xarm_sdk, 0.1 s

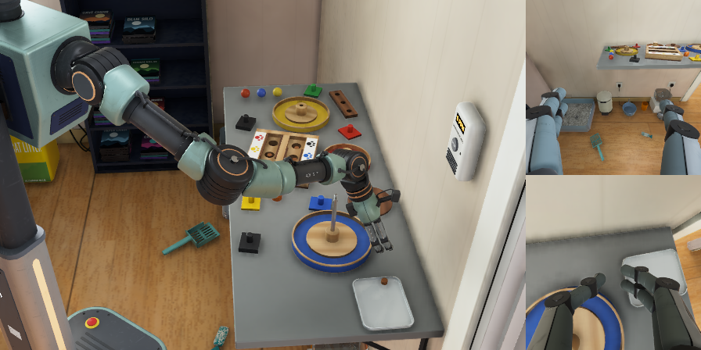R 390 -772 96, 12 -44 -89, -86 -50 13, 20, tips 0 -19 146, 12 18 147, -12 18 146. L 516 334 138, 61 -72 -34, -78 -62 -8, 126, tips 0 75 145, 12 -74 147, -12 -74 147. Base. Camera -709 -1155 1213, 65 43 -63, 56 -83 0
right.set_servo_cartesian([390.2, -771.6, 95.6, 171.5, -25.6, -56.0])
right.set_gripper_position(137)
right.move_thumb(0.0, -19.4, 145.6)
right.move_index(11.5, 18.3, 146.9)
right.move_middle(-11.5, 17.8, 146.2)
left.set_servo_cartesian([515.6, 334.2, 138.3, -166.8, -69.6, -64.0])
left.set_gripper_position(850)
left.move_thumb(0.0, 75.1, 145.4)
left.move_index(11.5, -74.1, 146.5)
left.move_middle(-11.5, -74.1, 146.5)
base.move(0.0, 0.0, 0.0)

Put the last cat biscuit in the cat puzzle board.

right.set_servo_cartesian([366.4, -793.0, 74.0, 169.6, -26.4, -56.8])
right.set_gripper_position(136)
right.move_thumb(0.0, -19.0, 145.2)
right.move_index(11.5, 18.2, 147.0)
right.move_middle(-11.5, 17.9, 146.2)
left.set_servo_cartesian([515.8, 334.2, 138.2, -166.6, -69.7, -64.1])
base.move(-0.1, 0.0, 0.0)
